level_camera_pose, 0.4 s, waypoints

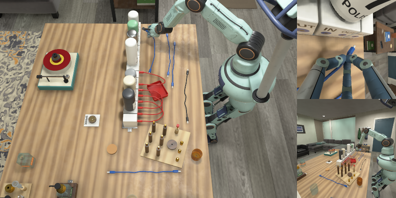R 1 1403 1354, -39 74 56, 50 -34 80, 0, tips 0 -9 146, 4 2 147, -6 5 148. Base. Camera 1469, 0 87 50, 100 0 0
R500851588461574556550466580000t500500500i500500500m500500500 B500500500

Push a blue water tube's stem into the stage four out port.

R500846589462574556550466580023t500519489i476486480m527483479
